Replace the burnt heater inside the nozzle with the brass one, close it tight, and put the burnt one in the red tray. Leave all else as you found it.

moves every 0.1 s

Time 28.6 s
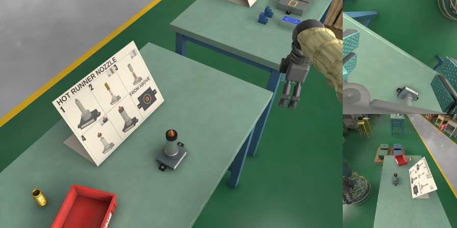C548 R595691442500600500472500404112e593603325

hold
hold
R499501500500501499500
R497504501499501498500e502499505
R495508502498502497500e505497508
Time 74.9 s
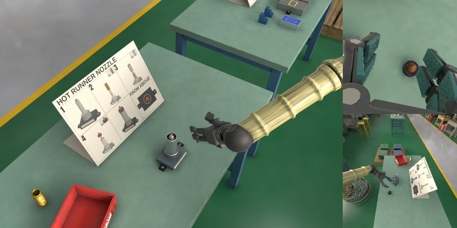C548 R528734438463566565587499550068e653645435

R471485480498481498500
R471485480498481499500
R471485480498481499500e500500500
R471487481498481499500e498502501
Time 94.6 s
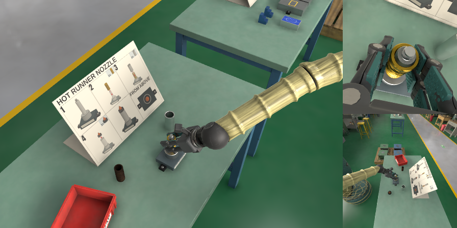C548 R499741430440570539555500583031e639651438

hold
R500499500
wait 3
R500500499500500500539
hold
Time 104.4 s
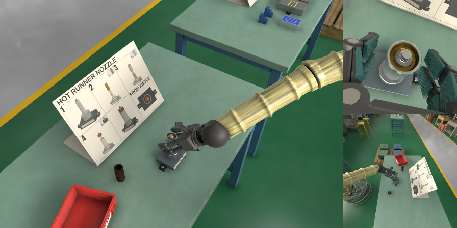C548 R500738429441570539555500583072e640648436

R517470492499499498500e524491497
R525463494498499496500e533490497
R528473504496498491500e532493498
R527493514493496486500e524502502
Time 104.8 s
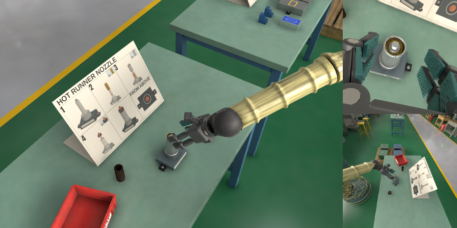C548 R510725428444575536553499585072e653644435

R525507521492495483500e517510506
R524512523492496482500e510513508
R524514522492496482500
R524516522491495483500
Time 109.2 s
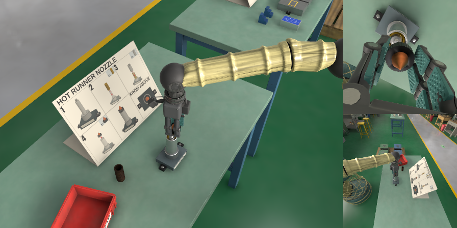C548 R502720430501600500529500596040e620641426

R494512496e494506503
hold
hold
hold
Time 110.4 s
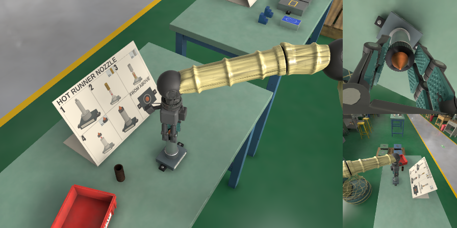C548 R500725429500600500529500596040e618643427

R501501499500545500500
R501501499501553500500
R501501499501554500500e494482482
R501501499500554500500
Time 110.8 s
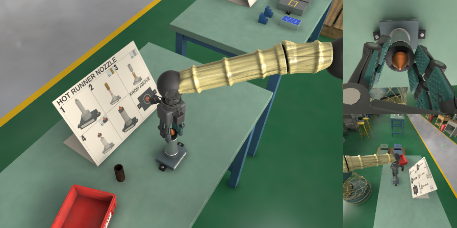C548 R500725429500600500585500553040e616635420

R501501500500553500500
R501501500501554500500
R501501499501555500500
R502501499501554500500
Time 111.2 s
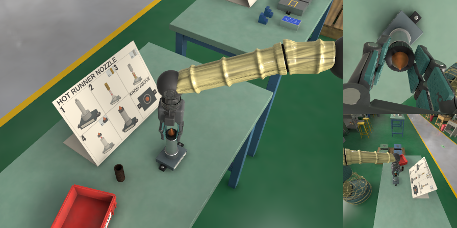C548 R500725429500600499597500475039e612627410

R502501499501553500500
R502501499501554500500
R502501499501554500500
R502501499501554500500
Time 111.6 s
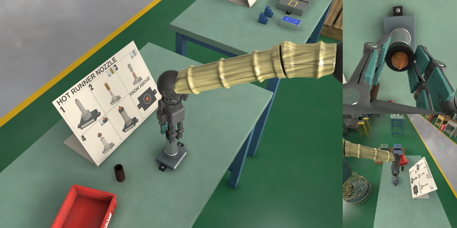C548 R500725429499600499549500413039e605619396

R502501499501554500500
R502501499501555499500
R502501498501554499500
R502501498501553499500e479494465
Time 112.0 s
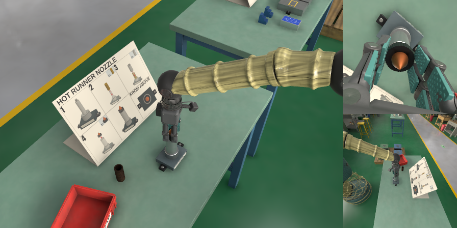C548 R500725430499600500471499404039e597614381

R502501498500554499500
R502501498500554499500
R502501498500554499500
R501501498500553499500
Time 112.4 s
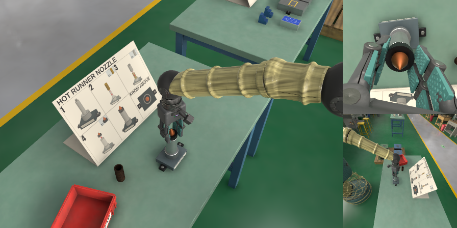C548 R500725430499600500411499455039e588613366

R501501498500554499500
R501501497501554499500
R501501497501553499500
R501501497500554499500
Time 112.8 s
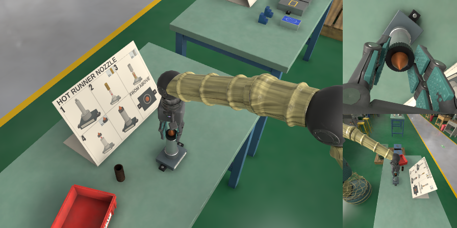C548 R500725430500600500406500533039e577616352

R501501498500554500500
R501501498500554500500
R501501498500555499500
R501501497500554499500
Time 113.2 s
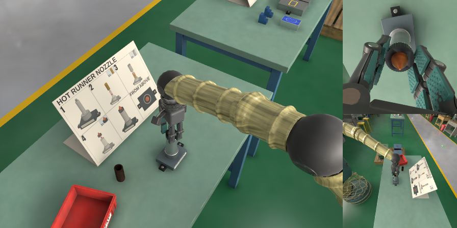C548 R500726430499600500459500591039e566622339

R501501497501553499500
R501501497500554499500
R501501497500551500500
R501501497500531499500
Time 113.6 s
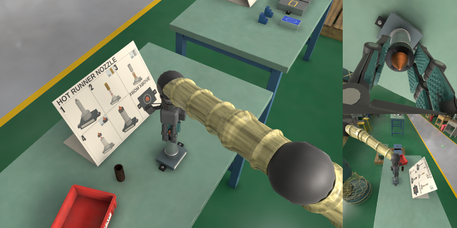C548 R500726430499600500536500593039e558631330

R500501497500511499500
hold
hold
R500499499500500500500
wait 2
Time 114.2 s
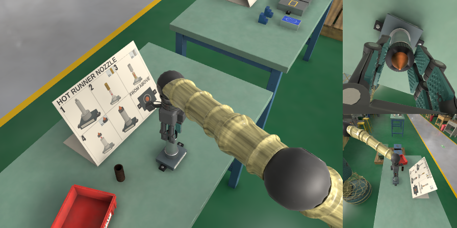C548 R500726430500600500545500589039e556632329

hold
R500499499
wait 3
R500499499500500500516
R500500498500499500500
R500501498500494499500
R501501499500476499500
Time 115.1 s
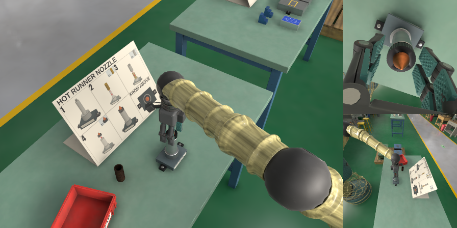C548 R500726430500600500542500591055e557632329

R501500500500457500500
R501499500500448500500
R501499500500447500500
R500500500499446500500
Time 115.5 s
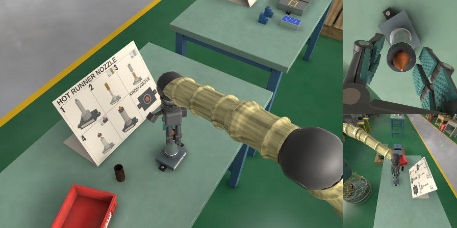C548 R500726430500600501472500596055e565624337

R500500500499446500500
R500499500500448500500
R500499500500448500500
R500499499500447500500
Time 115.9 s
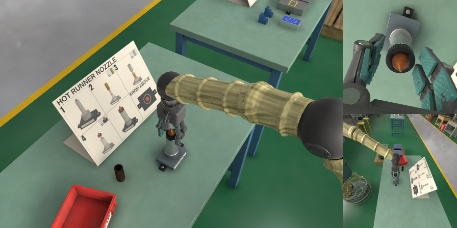C548 R500726429500600500411500546055e575617350

R501499500499447500500
R501500500499447499500
R500500500500447500500
R500500500500447500500
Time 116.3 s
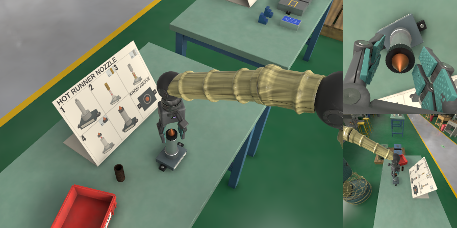C548 R500726429500600500405500468055e585613364

R500499500500447500500
R500500500499448500500
R500500499499448499500
R500500500500447499500
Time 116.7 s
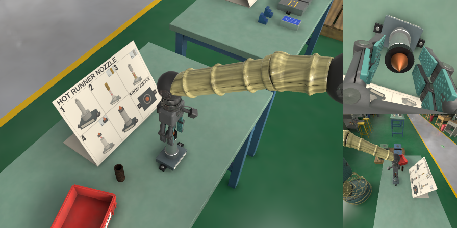C548 R500726429500600500457500410055e595614379

R500500500500447500500
R500500500499447500500
R500500500499447500500
R500500499500447500500
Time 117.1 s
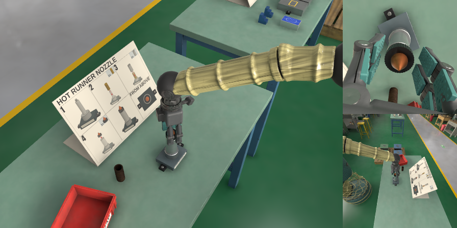C548 R500726429500600500536500407055e604618394

R500500499500448500500
R501499499500447499500
R500500500500447499500
R500501500499447499500
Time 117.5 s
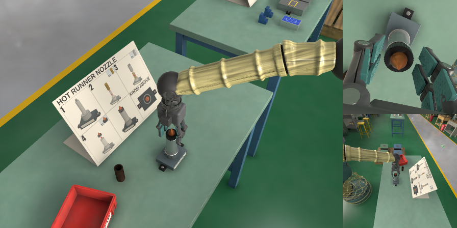C548 R500726429500600501592500462055e610625407

R500500499499447500500
R500499499500447500500e512522528
R500500499500448500500
R500501500500448499500
